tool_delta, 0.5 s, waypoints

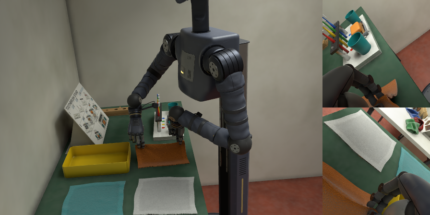R -160 819 1517, 0 100 2, 5 2 -100, 0, tips 17 42 123, 24 57 125, 6 55 124, -10 43 56, -22 41 51. L 33 819 1525, 0 100 -2, 5 -2 -100, 2, tips 15 -41 122, 23 -58 125, 6 -58 125, -10 -43 56, -22 -42 51. Base. Camera 906, -3 38 92, 100 7 0

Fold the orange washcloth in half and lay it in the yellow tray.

R498499468500500500500t500515494i498490496m500492496r500500501l500500500 L497501469498500500498t502485494i498510496m500509496r500500500l501500500 B500500500
